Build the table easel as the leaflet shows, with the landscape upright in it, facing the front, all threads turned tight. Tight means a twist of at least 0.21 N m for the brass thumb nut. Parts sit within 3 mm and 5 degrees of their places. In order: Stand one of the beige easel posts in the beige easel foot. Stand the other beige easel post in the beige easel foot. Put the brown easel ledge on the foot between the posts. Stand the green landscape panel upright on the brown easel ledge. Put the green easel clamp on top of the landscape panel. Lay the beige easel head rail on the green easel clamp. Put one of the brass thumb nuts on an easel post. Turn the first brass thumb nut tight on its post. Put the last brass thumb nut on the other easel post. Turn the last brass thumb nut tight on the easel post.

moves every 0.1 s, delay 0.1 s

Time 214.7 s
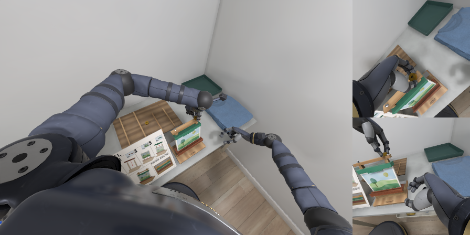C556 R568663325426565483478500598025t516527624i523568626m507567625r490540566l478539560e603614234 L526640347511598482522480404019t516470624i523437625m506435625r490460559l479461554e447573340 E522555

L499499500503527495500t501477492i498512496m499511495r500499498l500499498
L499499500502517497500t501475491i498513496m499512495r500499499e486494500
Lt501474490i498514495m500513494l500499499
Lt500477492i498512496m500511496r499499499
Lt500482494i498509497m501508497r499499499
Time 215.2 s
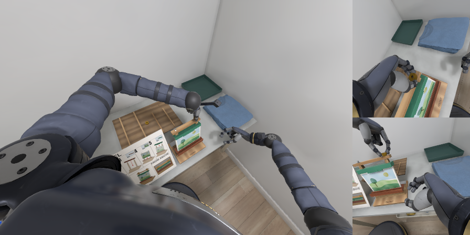C556 R568663325426565483478500598025t516527624i523568626m507567625r490540566l478539560e603614234 L526640347511598482485484402018t516470624i525437625m505436625r490459557l478459551e438571340 E522555

Lt500481493i497510496m500509496r500499499
Lt500482494i498509497m500509496r500499499
hold
hold
L500500500502514497500
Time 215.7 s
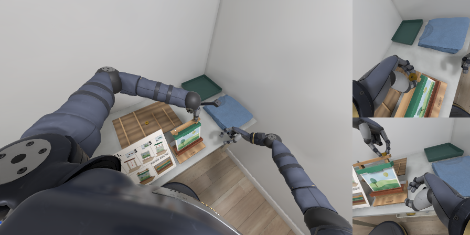C556 R568663325426565483478500598025t516527624i523568626m507567625r490540566l478539560e603614234 L526639347512598482485484402019t515470624i524437625m505435625r490457556l478459551e437571340 E522555

L500500500504529495500
L498499500504534494500t501479493i498511497m500510496
L498499500504532494500t501476491i498512496m500511495e478492497
L499499500503520496500t501474490i498514495m500512494
L500499500501508498500t500474490
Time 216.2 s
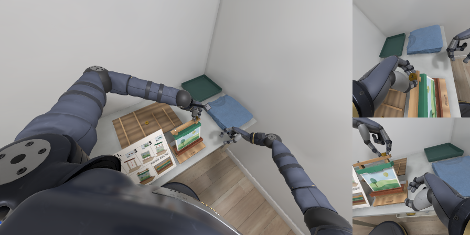C556 R568663325426565483478500598025t516527624i523568626m507567625r490540566l478539560e603614234 L526639347511598482444492418018t516470624i524437625m505436625r490457556l478459551e428568338 E522555

Lt499474490m500512495
hold
hold
hold
hold
